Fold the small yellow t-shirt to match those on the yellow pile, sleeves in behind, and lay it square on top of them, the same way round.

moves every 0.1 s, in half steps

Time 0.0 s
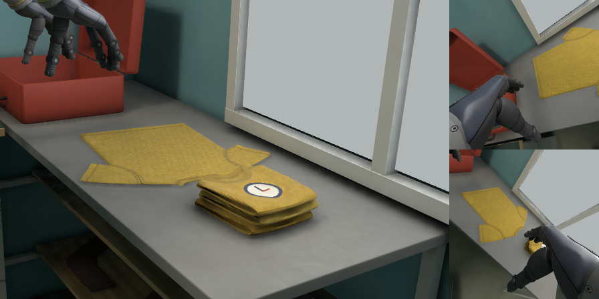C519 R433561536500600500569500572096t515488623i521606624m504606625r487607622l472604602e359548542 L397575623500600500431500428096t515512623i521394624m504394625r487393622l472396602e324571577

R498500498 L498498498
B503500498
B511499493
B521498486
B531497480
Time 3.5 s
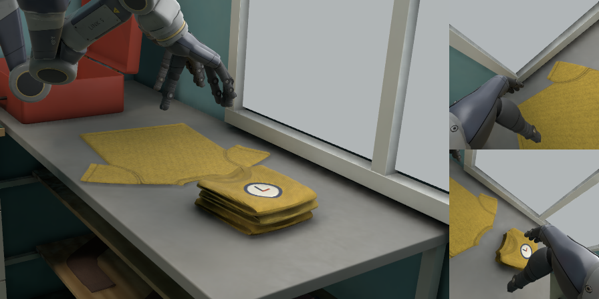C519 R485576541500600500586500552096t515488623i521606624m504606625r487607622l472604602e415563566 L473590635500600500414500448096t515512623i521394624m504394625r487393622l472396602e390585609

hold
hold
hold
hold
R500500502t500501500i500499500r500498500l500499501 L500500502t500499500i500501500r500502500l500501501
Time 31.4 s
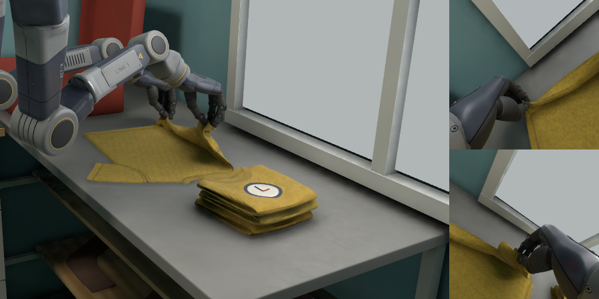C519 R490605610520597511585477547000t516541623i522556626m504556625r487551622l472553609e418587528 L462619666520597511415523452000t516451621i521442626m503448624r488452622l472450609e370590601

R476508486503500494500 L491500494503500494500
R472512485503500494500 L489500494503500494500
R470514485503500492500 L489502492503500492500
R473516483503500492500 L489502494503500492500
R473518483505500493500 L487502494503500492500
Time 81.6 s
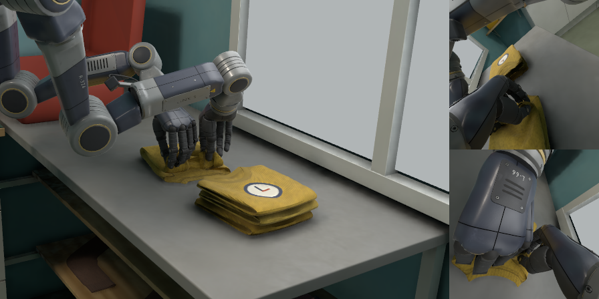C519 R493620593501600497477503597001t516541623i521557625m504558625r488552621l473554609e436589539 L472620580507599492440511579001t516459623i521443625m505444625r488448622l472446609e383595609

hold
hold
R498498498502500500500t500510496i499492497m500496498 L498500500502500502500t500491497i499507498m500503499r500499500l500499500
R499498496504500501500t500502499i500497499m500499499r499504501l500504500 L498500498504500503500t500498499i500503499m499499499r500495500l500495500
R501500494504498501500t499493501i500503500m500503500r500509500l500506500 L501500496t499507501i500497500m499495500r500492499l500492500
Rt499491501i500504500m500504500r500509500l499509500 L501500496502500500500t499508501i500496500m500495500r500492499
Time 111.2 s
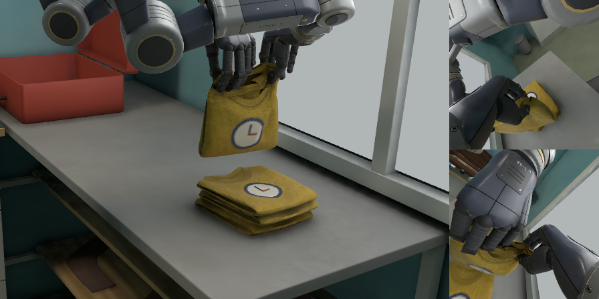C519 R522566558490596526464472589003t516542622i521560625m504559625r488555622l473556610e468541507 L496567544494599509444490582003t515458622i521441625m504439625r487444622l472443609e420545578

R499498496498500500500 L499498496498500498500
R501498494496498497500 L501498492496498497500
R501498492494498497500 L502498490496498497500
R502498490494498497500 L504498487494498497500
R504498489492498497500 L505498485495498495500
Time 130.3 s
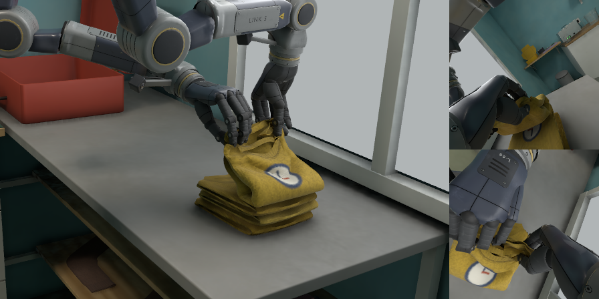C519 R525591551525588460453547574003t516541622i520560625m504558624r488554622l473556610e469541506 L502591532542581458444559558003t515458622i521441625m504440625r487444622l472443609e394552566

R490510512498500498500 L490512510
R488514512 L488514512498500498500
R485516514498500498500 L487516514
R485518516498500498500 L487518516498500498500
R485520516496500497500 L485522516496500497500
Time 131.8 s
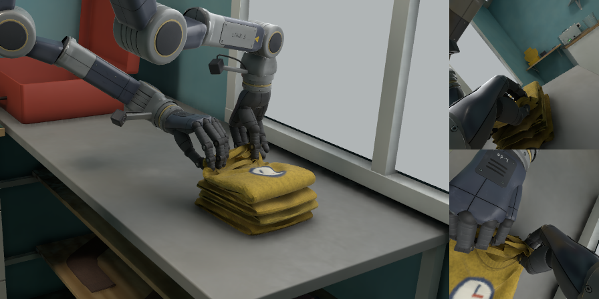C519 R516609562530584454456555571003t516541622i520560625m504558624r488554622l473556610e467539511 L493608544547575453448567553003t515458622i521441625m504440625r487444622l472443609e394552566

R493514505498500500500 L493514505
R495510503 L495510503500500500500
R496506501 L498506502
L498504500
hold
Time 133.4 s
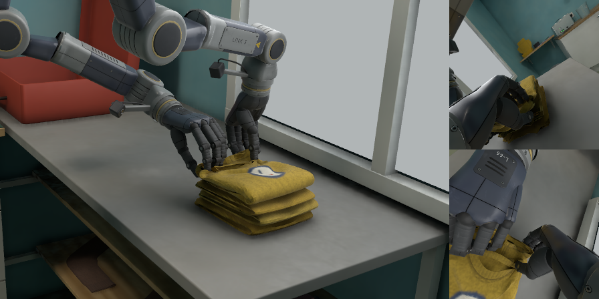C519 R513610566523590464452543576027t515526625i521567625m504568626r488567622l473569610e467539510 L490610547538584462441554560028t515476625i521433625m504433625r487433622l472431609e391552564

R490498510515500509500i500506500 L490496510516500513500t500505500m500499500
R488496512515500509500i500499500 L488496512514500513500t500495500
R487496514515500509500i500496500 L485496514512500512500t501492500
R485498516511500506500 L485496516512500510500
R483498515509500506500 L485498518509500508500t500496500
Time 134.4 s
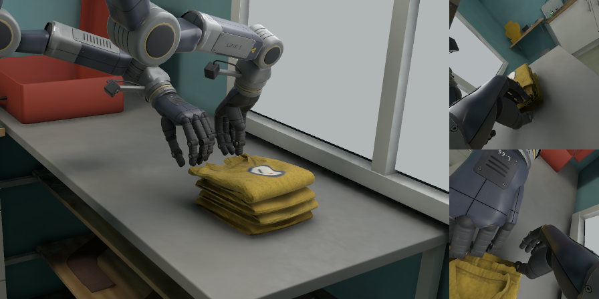C519 R505610576514597479449526582028t515525625i521568625m504568626r488569622l473570610e464539512 L482610557524594476434534567027t515474625i521432625m504432625r487432622l472430609e387551561

R483488517 L484488520
R483484517 L485486518
R485482516 L485482516
R488480512 L488480512
R488480510 L490480510
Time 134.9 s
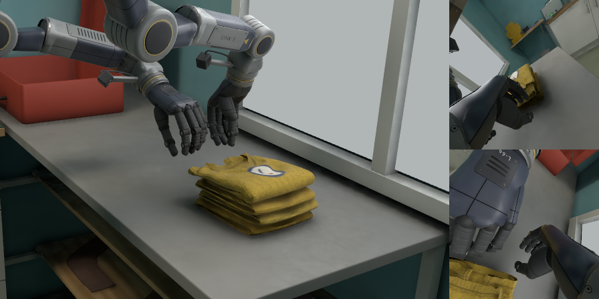C519 R501606581514597478449526582028t515525625i521568625m504568626r488569622l473570610e463538513 L478605562524594476434534567027t515474625i521432625m504432625r487432622l472430609e385551559

R490480508 L490482508
R493478507 L493480507
R493478505 L493480505
R493480505 L493480505
R495480503 L493480503
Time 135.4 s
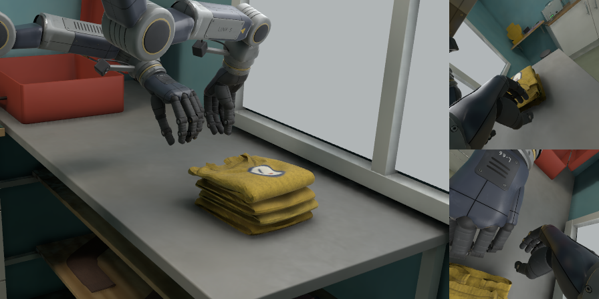C519 R499600583514597479449526582028t515525625i521568625m504568626r488569622l473570610e462538514 L476600564524594476434534567027t515474625i521432625m504432625r487432622l472430609e384551558

R495480503 L495480503
R496480501 L498480502
R498482502 L498482502
R498484500 L498484500
R498486500 L498486500
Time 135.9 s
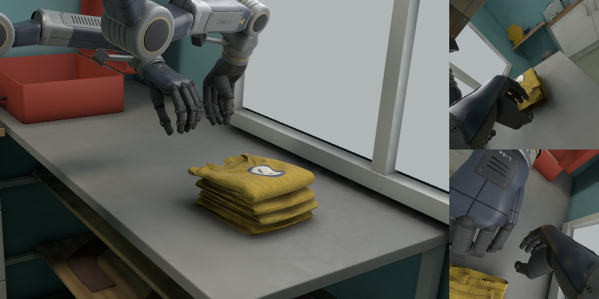C519 R498595584514597479449526582028t515525625i521568625m504568626r488569622l473570610e462538515 L475595565524594476434534567027t515474625i521432625m504432625r487432622l472430609e384551557

R498488498 L498490498
R498492498 L500492498
R498496498
hold
R500498498 L498498498
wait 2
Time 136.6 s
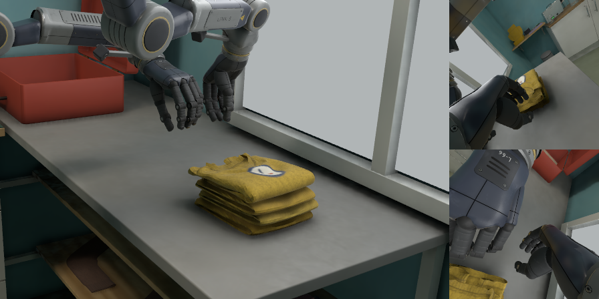C519 R498594584514597479449526582028t515525625i521568625m504568626r488569622l473570610e462538515 L475594565524594476434534567027t515474625i521432625m504432625r487432622l472430609e384551557

hold
hold
hold
R499498496
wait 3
R498496498
R500494498 L498498498
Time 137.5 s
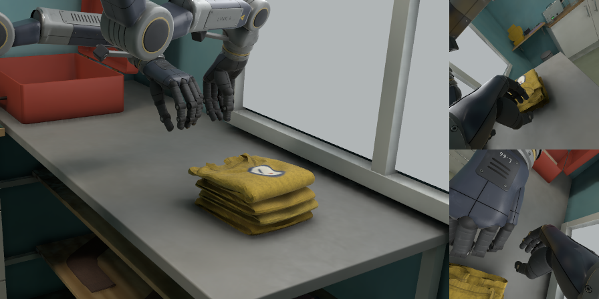C519 R498593584514597479449526582028t515525625i521568625m504568626r488569622l473570610e461538514 L475594565524594476434534567027t515474625i521432625m504432625r487432622l472430609e384551557

R501490496 L496496499500498500500
R501484494 L492494501500496502500
R499480492 L489490502502494502500
R502476490500502500500 L489488502502494502500t500502500i500498500m500498500r500498500l500498500
R502472488500504500500 L489488504502492502500
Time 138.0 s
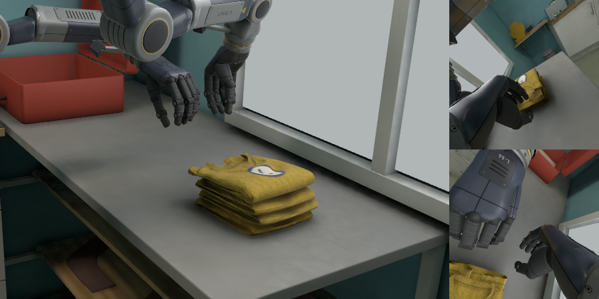C519 R499588582514597479449526582028t515525625i521568625m504568626r488569622l473570610e461538514 L473592566524594477431533564028t515475625i521432625m504431625r487431622l472429609e382551556

R504468489502506500500t500499500i500501500m500501500r500501500l500502500 L487486504502492502500t500504500i500496500m500496500r500496500l500496500
R503468484502508500500 L485486503501490504500
R503466482502510500500t500496500i500503500m500503500r500504500l500504500 L483486505501490504500t500503500i500497500m500497500r500497500l500497500
R503468480502512500500r500503500 L481484505501490504500t500504500i500497500m500497500r500496500l500496500
R506470479502514498500i500503500m500503500r500503500l500503500 L481482505501488504500i500497500m500497500
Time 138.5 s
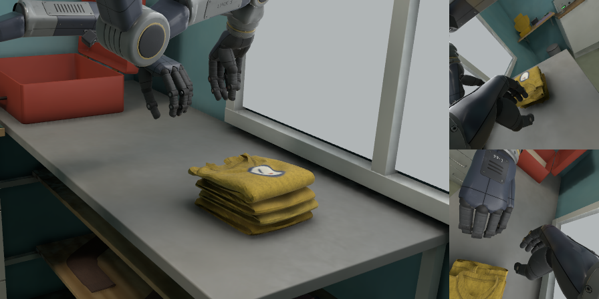C519 R500580579512597479456524587033t515523625i521571625m504571626r488572622l473573610e460540512 L470588568522595480424530558036t515479625i521427625m504427625r487427622l472425609e378549552

R507472473504516499500t500497500i500504500m500504500r500503500l500504500 L481482507503488505500t500505500i500496500m500496500r500496500l500496500
R507476471504518501500 L479482506503488505500t500503500
R508478465504518501500t500495500i500504500m500504500r500504500l500504500 L477482506501486506500t500505500i500495500m500495500r500495500l500495500
R509478461504520499500t500497500 L476482508501484506500t500503500i500497500m500497500r500497500l500497500
R508480455504522499500t500495500i500504500m500504500r500505500l500505500e483514479 L474484508503486505500t501505500i500495500m500495500r500495500l500495500
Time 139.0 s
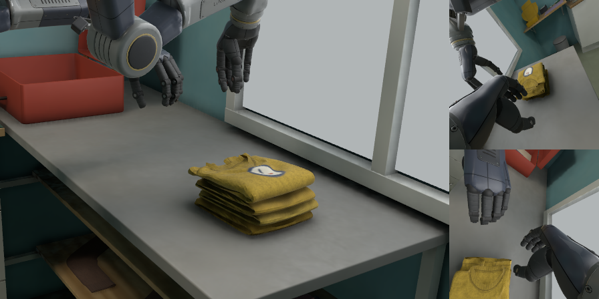C519 R503573570509598482474520594043t515518625i521576625m504576626r488577622l473579610e458544506 L463583570520597485415524547049t514485625i521421625m504421625r487421622l472418609e374547547

R509480451504522501500t500497500r500503500l500503500 L472484507503486505500t501503500i500497500m500498500r500498500l500498500
R509482447504522501500t500494500i500505500m500505500r500505500l500505499 L472484507503484507500t500505500i500495500m500495500r500495500l500495500
R510484443504524499500t500497500i500503500m500502500r500502500l500502499 L472484507501484506500m500497500l501497500
R511484439504524499500t500495500i500505500m500505500r500505500l500505500 L472484507501484506500t500506500i500495500m500494500r500494500l501495500
R509484439504526499500m500503500r500503500l500503500 L470484507503484507500t500503500m500497500r500497499
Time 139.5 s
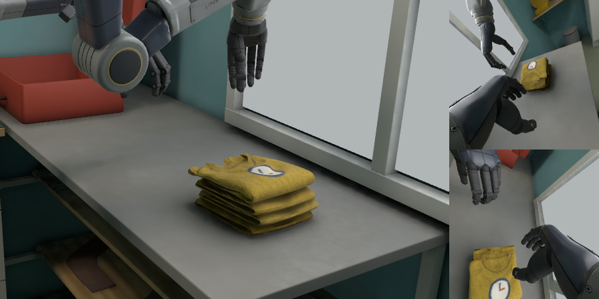C519 R506569555506599485496516599055t515512625i521582625m504582626r487582622l472585609e453548498 L455579573516598489408519534062t515492625i521415625m504415625r487414622l473412609e369544541

R509488439504526501500t500494500i500506500m500506500r500506500l500505500 L470484507503484505500t500505500i500495500m500495500r500495500l500496499e489484472
R507490440506526501500t500497500i500503500m500503500r500503500l500502500 L470484507503484505500t500504500i500496500m500496500l500497499
R507490440506526499500t500494500i500505500m500506500r500506500l500503500 L468486507503486507500t500506500i500495500m500494500r500495500l500496498
R504492442504526499500l500503499 L468488507503486507500i500496500r500496500l500496499
R502492445504524499500t500494500i499505500m500506500r500506500l500505498 L468488507501484506500t500505500i500495500m500495500r500495500l500496498
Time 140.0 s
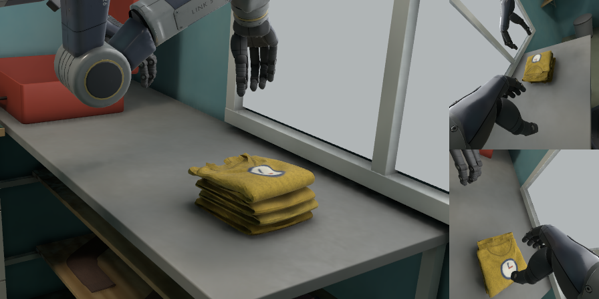C519 R508566539503599489520510597069t515505625i522589625m504589626r487590622l472590609e449551486 L447575575512599494403513521075t515498625i521408625m504408625r487408622l473406607e365539533

R501492447504524499500i499505500r500504500l500504498 L469488505501484506500t500505500i500495500m500495500r500495500l500497499
R501494447506526501500t500495500i500505500m500505500r500505500l500506498 L471488505503486507500t500505500i500495500m500495500r500495500l500497499
R499496449506524501500t500495500i500505500m500505500r500505500l499507497 L470488507503486505500t500505500i499495500m500495500r500495500l500497499
R499496451504524499500t500495500i500504500l499507497 L471488505501486504500r500496500l500496498
R496496453504524499500t500495500i500505500m501505500r500505500l499506497 L471490503501486506500t500505499i500496500m500495500r501495500l500496498
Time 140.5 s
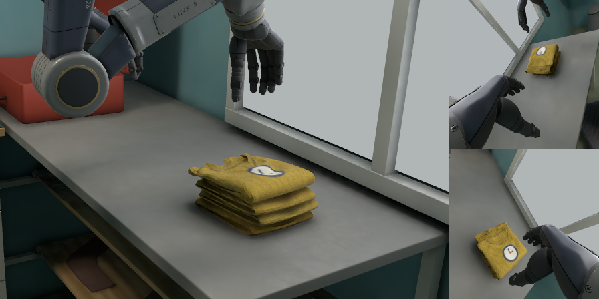C519 R509565525501600494543505590084t515497625i521596625m503596626r487597622l473594607e443552474 L439572577507600496401508507090t515505625i521401625m504401625r487401622l473402605e361534526

R496496455504522499500i500504500 L473492505503488507500i500497500
R496496455504520501500t500495499i500505500m500505499r500505500l499507497 L473494505503488505500t500505499i500496499m500495500r500495500l499496498
R495498459504520501500 L475494504502488502500
R496498463504518499500t501495499i500504500m500505500r500505500l500507497 L477494502501490504500t500503499i500498499m500497500r500497500l500497498e486480487
R496498467504516499500 L479494502501492504500i500495499m500497500r500498500e481482495
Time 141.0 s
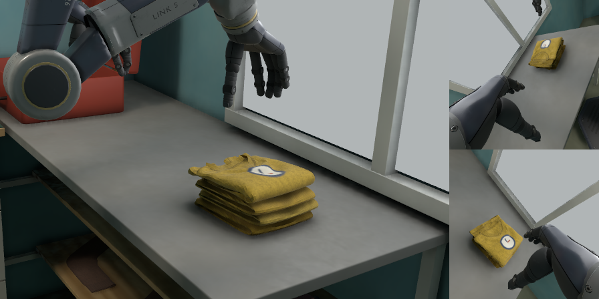C519 R508564514501600498559501581096t515490624i521603625m504603625r487603622l472602604e437550461 L433570578503600499400503496096t515511623i521400626m504395625r487395622l472398603e359528521

R495498469502516500500i500502499m500503500r500503500 L479496504502492502500l500498499e481482495
R495498473502514500500t500498499i500503499m500503500r500503500l500502499e484490467 L481496503502492502500e487484492
R494500477502512500500 L485498503501492504500
R495500481502510500500 L487498502
R499500484502508500500 L490498500500496502500
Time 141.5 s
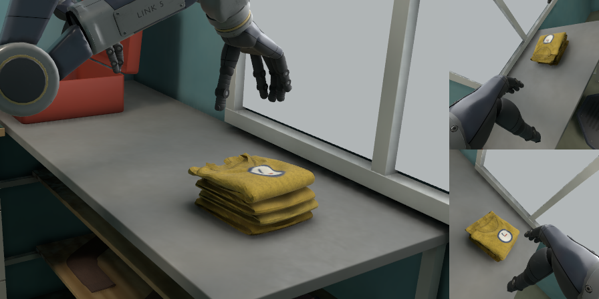C519 R507564508500600500567500574096t515488623i521606624m504606625r487607622l472604602e432547453 L429570578501600500400501490096t515512623i521394624m504393626r487394622l472396602e356524519

R498500489 L492498501
R497500493500502498500 L496500501500498500500e487494504
L498500502
hold
hold
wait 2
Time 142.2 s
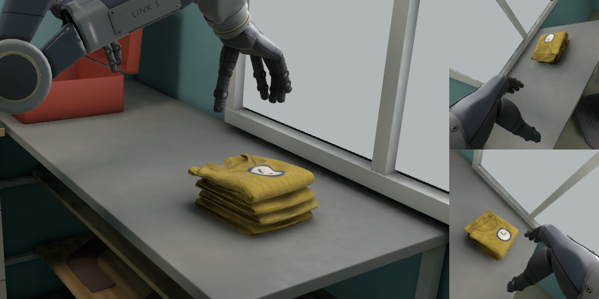C519 R507564506501600501569499572096t515488623i521606624m504606625r487607622l472604602e430546451 L428570579500600500401500489096t515512623i521394624m504393626r487394622l472396602e354523519

hold
R500500502 L500500502
hold
hold
hold
hold
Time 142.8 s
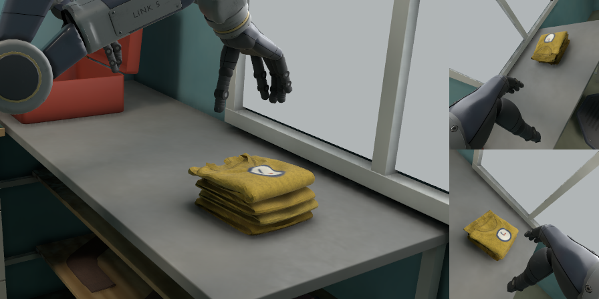C519 R507564507501600501569499572096t515488623i521606624m504606625r487607622l472604602e430546451 L428570579500600500401500489096t515512623i521394624m504393626r487394622l472396602e355524519

hold
hold
hold
hold
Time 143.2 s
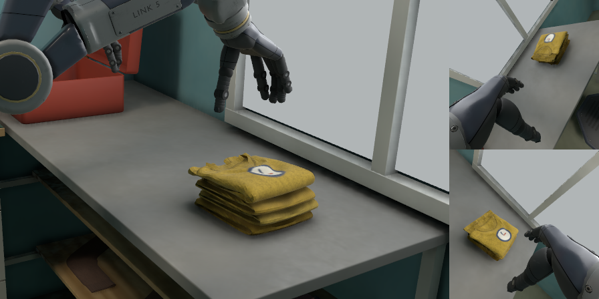C519 R507564507501600501569499572096t515488623i521606624m504606625r487607622l472604602e430546451 L428570579500600500401500489096t515512623i521394624m504393626r487394622l472396602e355524519

hold
hold
hold
hold
hold
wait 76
done
